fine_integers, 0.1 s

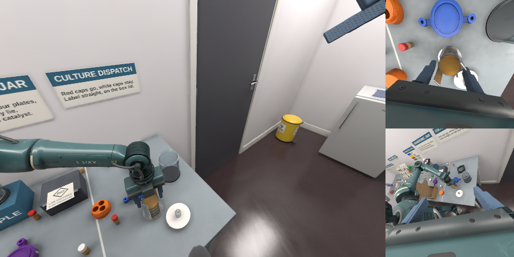R 379 -205 580, 18 77 -62, 83 -45 -32, 110. L 389 165 79, 0 1 -100, 50 -87 -1, 65. Base. Head 2 34. Camera 118 4 565, 83 3 -56, 4 -100 0
37925,-20527,57954,-20975,-10456,-7320,11000,38931,16455,7879,-30199,-8116,-31,6451,0,0,0,397,5989

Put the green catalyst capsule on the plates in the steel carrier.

37905,-20537,57959,-20974,-10457,-7322,11000,38830,16848,11776,-30159,-8253,-32,6451,-8,11,3,397,5984
